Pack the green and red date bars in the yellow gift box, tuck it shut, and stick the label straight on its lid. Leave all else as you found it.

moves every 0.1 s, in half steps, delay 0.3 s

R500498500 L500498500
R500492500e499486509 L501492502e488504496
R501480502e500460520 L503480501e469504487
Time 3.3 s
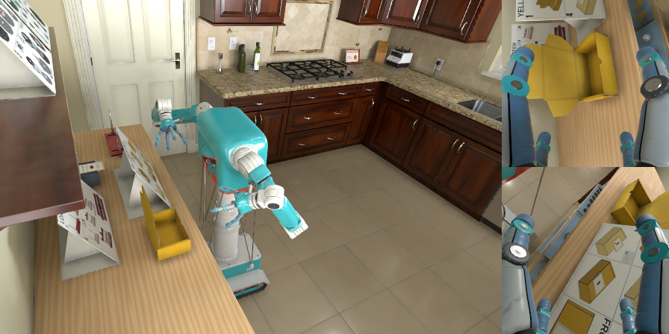C534 R417710603529567431412491454126t500427623i572500623m500572623r428500623e382721691 L492704483417550527548537579126t500573623i573500623m500427623r427500623e567735498

R501464502e500438526 L502464499e458496483
R500452500e501426523 L500452500e457482479
R500446500e499424518 L500444500e461470479
R501448502e502432514 L500448500e470468484
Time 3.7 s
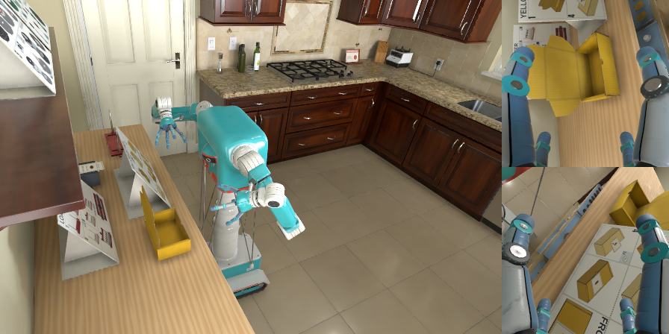C534 R417706603529567431412491454126t500427623i572500623m500572623r428500623e381712694 L492700483417550527548537579126t500573623i573500623m500427623r427500623e561735496

R503456501e504444514 L500456500e475470491
R502458499e503444512 L501458502e474472494
R500458500e504444514 L501460502e472472494
R500468500e506452515 L500468500e471478499
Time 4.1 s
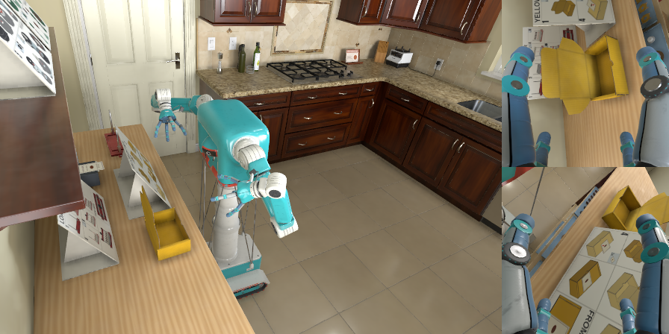C534 R417695603529567432412491454126t500427623i572500623m500572623r428500623e382697697 L492689483417550527548537579126t500573623i573500623m500427623r427500623e554728492

R500484500e505468513 Le473490498
hold
hold
hold
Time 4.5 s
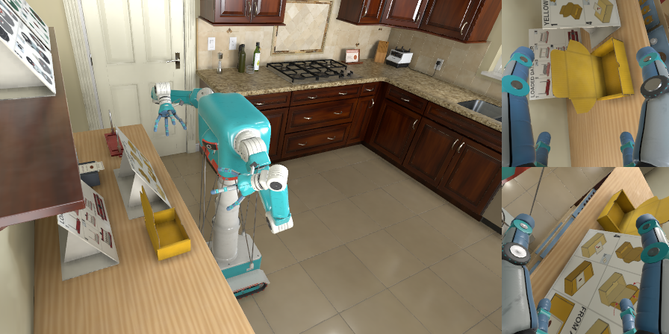C534 R417689603529567432412491454126t500427623i572500623m500572623r428500623e383686700 L492683483417550527548537579126t500573623i573500623m500427623r427500623e547723491

R501496502
hold
E489500
E465499
E434499
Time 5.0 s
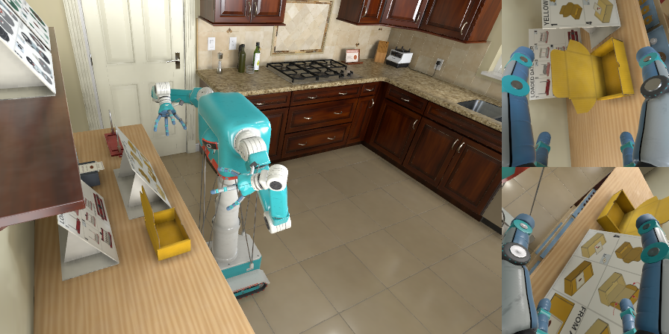C534 R417689603529567432412491454126t500427623i572500623m500572623r428500623e383686700 L492683483417550527548537579126t500573623i573500623m500427623r427500623e547724491

E402498
E376498
E358498
E350497
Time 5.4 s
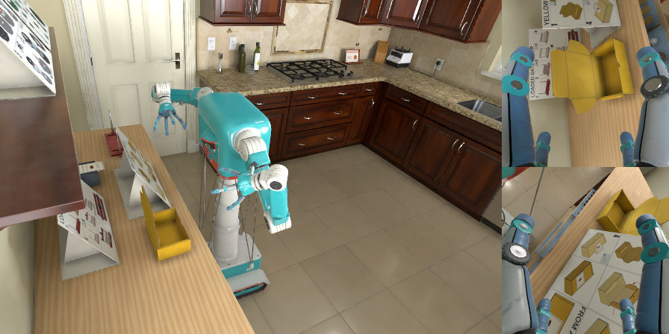C534 R417689603529567432412491454126t500427623i572500623m500572623r428500623e383686700 L492683483417550527548537579126t500573623i573500623m500427623r427500623e547724491

E354497
E368498
E392498
E423499
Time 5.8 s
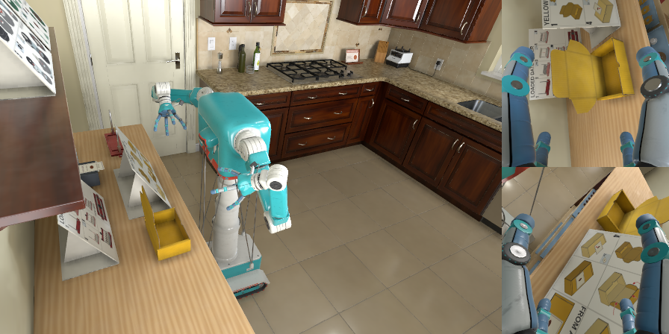C534 R417689603529567432412491454126t500427623i572500623m500572623r428500623e383686700 L492683483417550527548537579126t500573623i573500623m500427623r427500623e547724491

hold
hold
hold
hold
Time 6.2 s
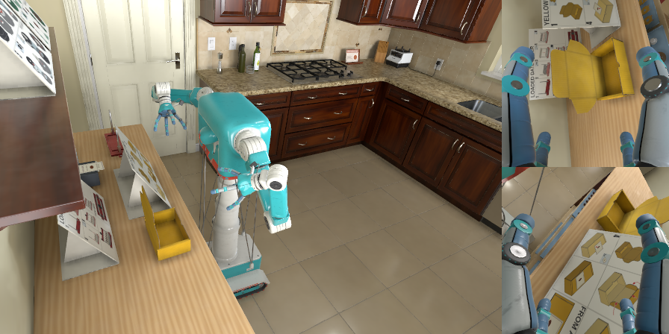C534 R417689603529567432412491454126t500427623i572500623m500572623r428500623e383686700 L492683483417550527548537579126t500573623i573500623m500427623r427500623e547724491

hold
hold
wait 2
R498496498498500502500
R491494495493502505500
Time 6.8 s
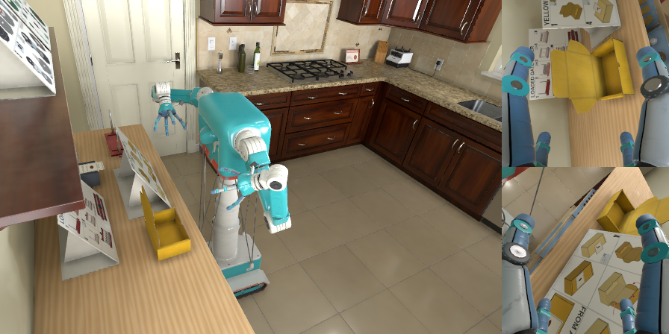C534 R417689603529567432412491454126t500427623i572500623m500572623r428500623e383686700 L492683483417550527548537579126t500573623i573500623m500427623r427500623e547724491

R485488492485502508500
R477484489479502512500
R466478486474504517500
R458474483468506522500e515512522
R450466486465508530500e515512528
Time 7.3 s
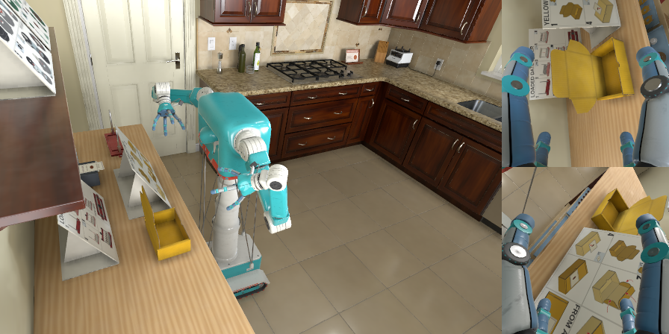C534 R414687601525562426412483456126t500427623i572500623m500572623r428500623e384688702 L492683483417550527548537579126t500573623i573500623m500427623r427500623e547724491

R443460490462508539500e519516528
R435454495459510545500e524522532
R430448506456512553500e528522537
R429442516457516563500e531522539
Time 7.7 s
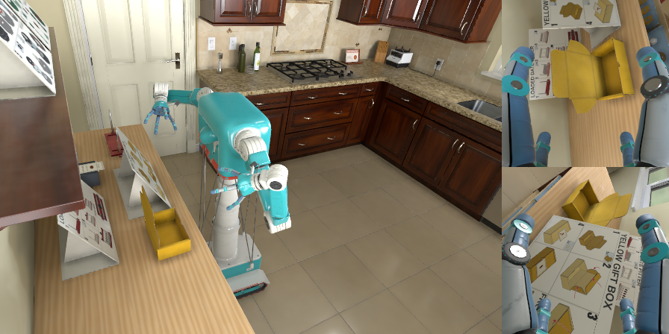C534 R403681597511546412416457467126t500427623i572500623m500572623r428500623e387691707 L492683483418550527548537579126t500573623i573500623m500427623r427500623e547724491

R431438528460520571500e535522538
R436434541465522580500
R444430553468524588500
R457428563472526594500
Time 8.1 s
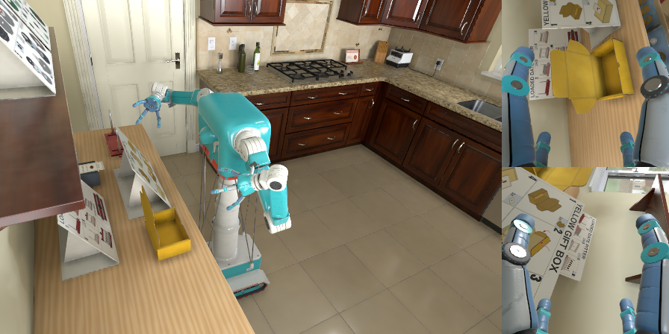C534 R387668599488515402443418494126t500427623i572500623m500572623r428500623e394696716 L492683483418550527548537579126t500573623i573500623m500427623r427500623e547724491

R474428569477530597500e545514539
R490430574481532603500
R507434576488532604500
R520442574492534604500
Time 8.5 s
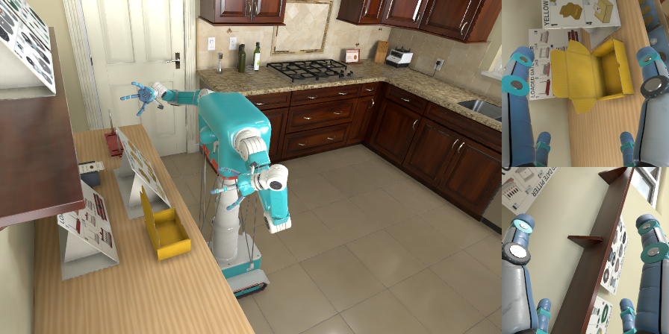C534 R375652612472479406509402520126t500427623i572500623m500572623r428500623e403698725 L492683483418550527548537579126t500573623i573500623m500427623r427500623e547724491

R534452569498534603500
R543464564504532602500e543510527
R546480555511532599500e543508525
R546498547519532596500e545506525
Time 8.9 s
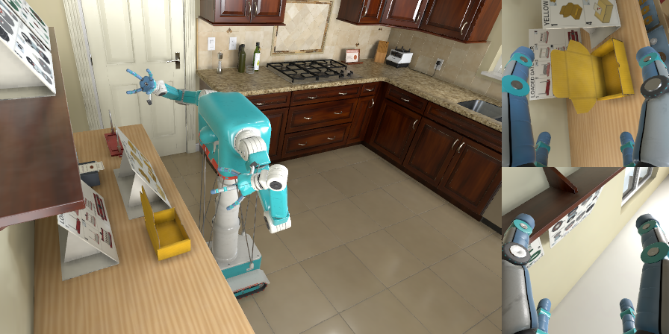C534 R378638628479451416580442514126t500427623i572500623m500572623r428500623e413700733 L492683483418550527548537579126t500573623i573500623m500427623r427500623e547724491

R541514540527532594500e547500525
R532530533534532591500e545498523
R519544530542532588500e545496521
R503554530547532581500e545492523
